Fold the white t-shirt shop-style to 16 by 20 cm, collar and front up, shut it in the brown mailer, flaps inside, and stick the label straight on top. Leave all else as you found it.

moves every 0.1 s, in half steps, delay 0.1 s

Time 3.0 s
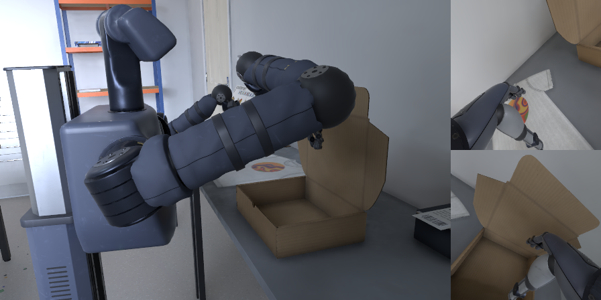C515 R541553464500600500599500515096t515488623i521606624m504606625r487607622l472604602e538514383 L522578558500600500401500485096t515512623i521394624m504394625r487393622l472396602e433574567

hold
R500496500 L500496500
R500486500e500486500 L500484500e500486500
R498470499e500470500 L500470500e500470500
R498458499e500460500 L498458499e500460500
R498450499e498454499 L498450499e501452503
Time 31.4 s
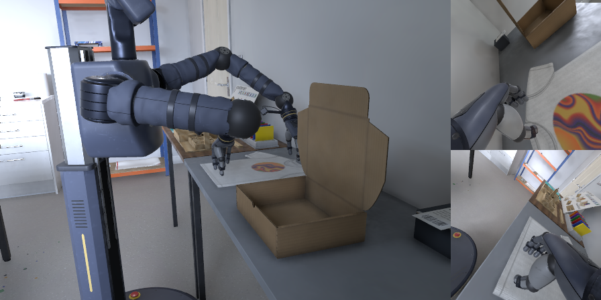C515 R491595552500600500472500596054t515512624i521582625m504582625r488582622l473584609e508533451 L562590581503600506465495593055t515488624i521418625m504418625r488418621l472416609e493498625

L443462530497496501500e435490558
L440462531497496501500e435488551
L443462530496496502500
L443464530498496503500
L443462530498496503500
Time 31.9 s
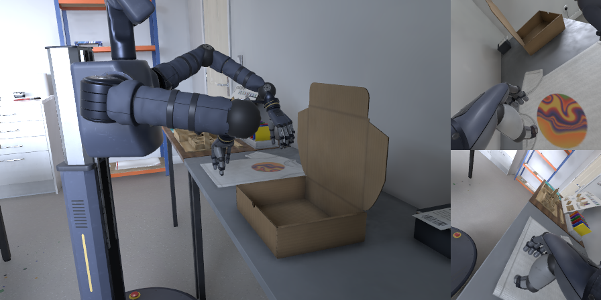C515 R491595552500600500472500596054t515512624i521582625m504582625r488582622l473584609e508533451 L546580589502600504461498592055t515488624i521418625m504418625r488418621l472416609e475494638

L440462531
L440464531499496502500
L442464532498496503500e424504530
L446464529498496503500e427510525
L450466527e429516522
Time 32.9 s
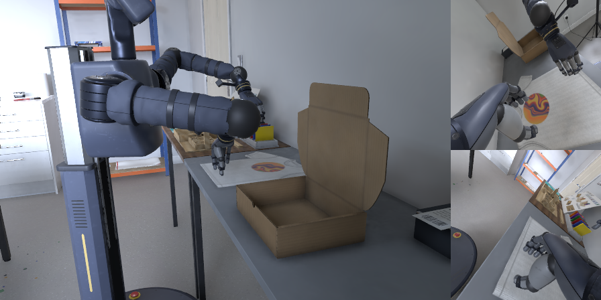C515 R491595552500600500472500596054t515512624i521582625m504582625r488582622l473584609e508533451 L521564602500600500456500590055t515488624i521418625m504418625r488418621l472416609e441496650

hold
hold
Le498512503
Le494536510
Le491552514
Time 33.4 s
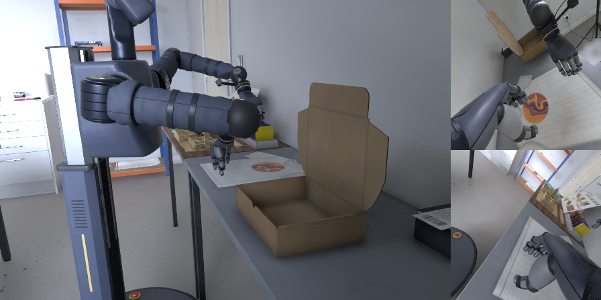C515 R491595552500600500472500596054t515512624i521582625m504582625r488582622l473584609e509533452 L521564602500600500456500590055t515488624i521418625m504418625r488418621l472416609e441499651

Le494554513
Le496548510
Le498540506
Le500534504
Le501526503
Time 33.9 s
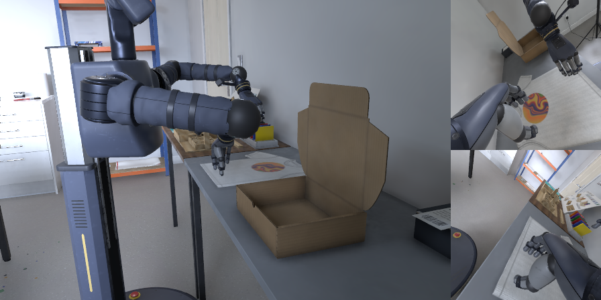C515 R491595552500600500472500596054t515512624i521582625m504582625r488582622l473584609e508533452 L521564602500600500455500590055t515488624i521418625m504418625r488418621l472416609e440511653

Le501522503
hold
hold
hold
hold
hold
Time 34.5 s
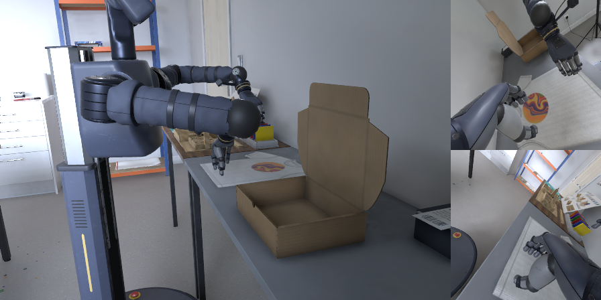C515 R491595552500600500472500596054t515512624i521582625m504582625r488582622l473584609e508533452 L521564602500600500456500590055t515488624i521418625m504418625r488418621l472416609e440514654

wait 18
L514508492500502500500
L530518483500504500500
R500502500 L545528474500504500500
L557534470501506498500
R500502500 L559536467501506498500
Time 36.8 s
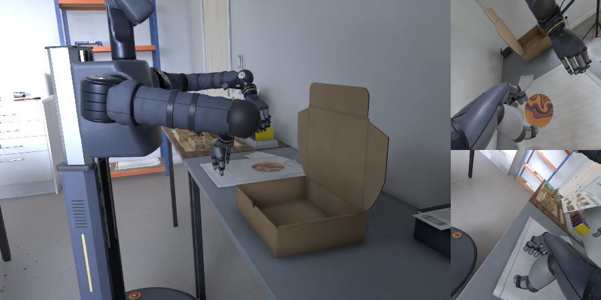C515 R491595552500600500472500596054t515512624i521582625m504582625r488582622l473584609e508533452 L530570597500600500459500591055t515488624i521418625m504418625r488418621l472416609e451529652

L559538467500506500500
L559538467500506500500
R500502500 L559536467501506498500
L559536467501506498500
R498502499 L559536467501506498500
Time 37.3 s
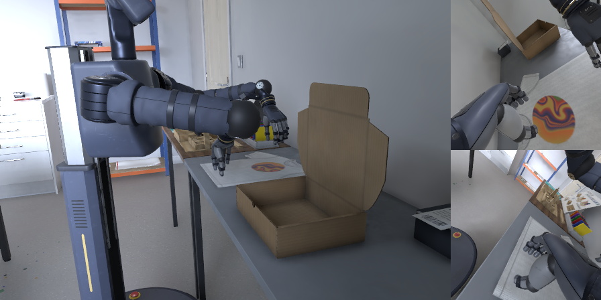C515 R491596552500600500472500596054t515512624i521582625m504582625r488582622l473584609e508534452 L547580588500600500464500593055t515488624i521418625m504418625r488418621l472416609e470545641

L559538467501506498500
L558538468501506498500
R500502500 L558536468500506500500
R500502500498498499500 L558536468500506500500
R500504500 L558538468501506498500
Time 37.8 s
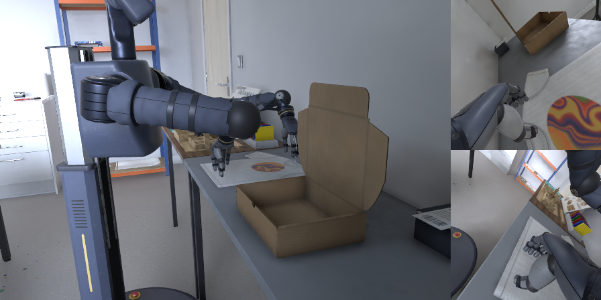C515 R491596552500600500472500596054t515512624i521582625m504582625r488582622l473584609e508534452 L564591579499600500470500595055t515488624i521418625m504418625r488418621l472416609e486552627

R500508500500500500500 L550540473
R501518498 L530542483501502498500
R501526498 L509538494
R498518499 L499524502
R497506501
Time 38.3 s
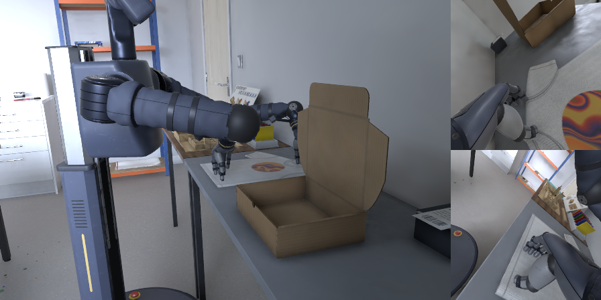C515 R491601552500600500472500596054t515512624i521582625m504582625r488582622l473584609e508536452 L571601575500600501472499596055t515488624i521418625m504418625r488418621l472416609e491556619

hold
hold
hold
R500502500 L500504500
R500504500 L500506500
R500504500 L498506499
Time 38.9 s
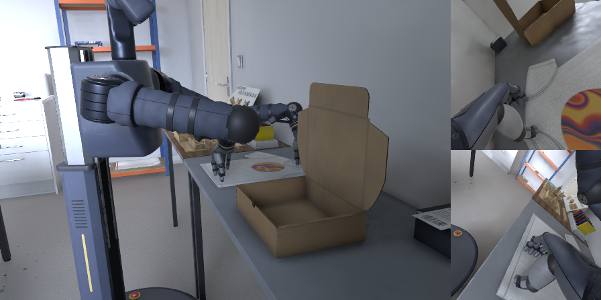C515 R491601552500600500472500596054t515512624i521582625m504582625r488582622l473584609e508537452 L571601575500600501472499596055t515488624i521418625m504418625r488418621l472416609e491556619

R500502500 L498506499
R500502500 L500508500
R500504500 L500508500
L501508498
R500502500 L500508500
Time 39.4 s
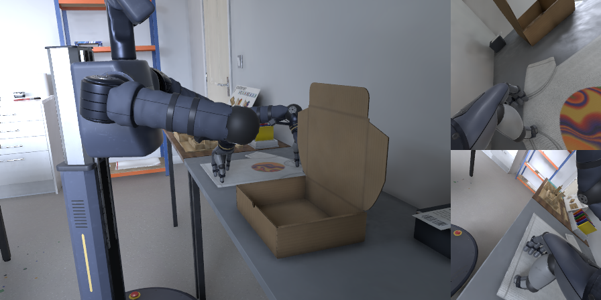C515 R491602552500600500472500596054t515512624i521582625m504582625r488582622l473584609e508537452 L571603575500600500472500596055t515488624i521418625m504418625r488418621l472416609e491557618

R500504500 L500510500
L500510500500500500500
Lm500501500
R501504498
Lt500499500
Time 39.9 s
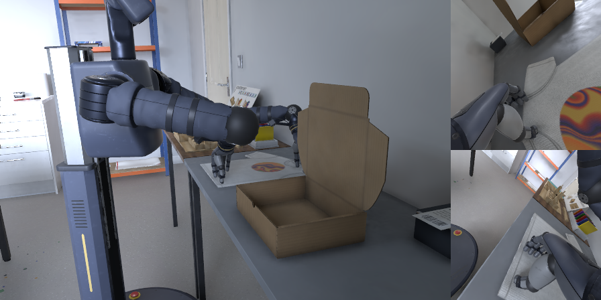C515 R491603552500600500472500596054t515512624i521582625m504582625r488582622l473584609e508538452 L571603575501600500472500596055t515488624i521419625m504419625r488418621l472416609e491557618

R502504501t500501500r500497500l500497500 Li500501500r500503500l500503500
R502506501t500511499i500495500m500497500r500494500l500494500 Lt501489499i500506499m500503499r500506500l500506500
Rt501521497i500489499m500494499 L500512500t501478497i500511499m500506499
Rt502527494i500485498m500492499r500496500l500496500 Lt502471494i500515498m500508499r500504500l500504500
Rt501516496m500493499r500495500l500495500 Lt502481496m500507499r500505500l500505500
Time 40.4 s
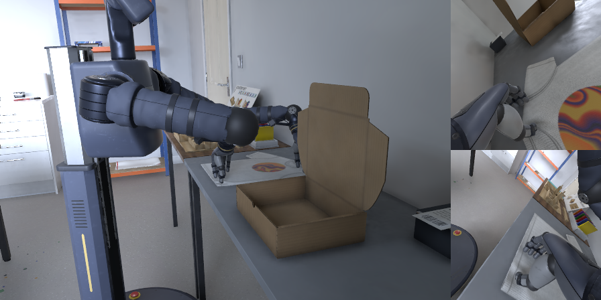C515 R491603552500600500472500596033t516527623i521574625m504577624r488577622l473578609e508538452 L571603575501600500472500596034t515474623i521426624m504423624r488424622l472422609e491557618

R501506498t500504500m500494500r500493500l500493500 Lt500495500i500507500m500506500r500507500l500507500
Rt499495503i500498501r500492500l500493500 Lt499505503i500502501m500504501r500508500l500508500
R501506498t499493503i500500501m500498501l500495500 L498510503t499507503m500503501r500507500l500506500
Rm500499501r500496500l500496500 Lm500503501r500505500l500505500
Rt500496501m500498501r500497500l500496500 Lt499504501r500504500l500504500
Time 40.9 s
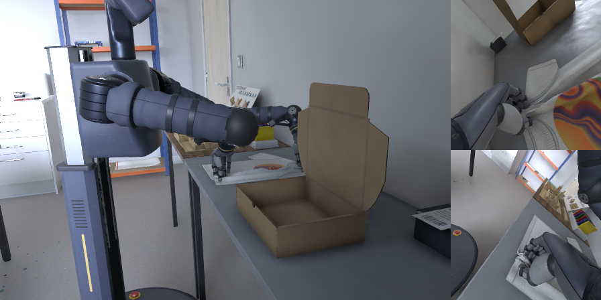C515 R491603552500600500472500596020t515533623i521566624m504569624r488567622l472569609e508538452 L571604575501600499472501596018t516466623i521434624m504432625r488434622l472432610e491557618

Rm500499501 L501512503t499504501i500500501
Rt500494501i500503501m500501501r500501500l500501500 Lt499506501i500498501m500498500r500498500l500498500
Rt500490502i500506501m500505501r500507500l500508500 Lt499510501i500493501m500494500r500492500l500492500
Rt500488502i500508501m500507501r500510500l500511500 Lt500512501i500491501m500492500r500489500l500489500
Rt500489501i500508501r500508500 Lt500511501i500490501m500493501r500491500l500491500
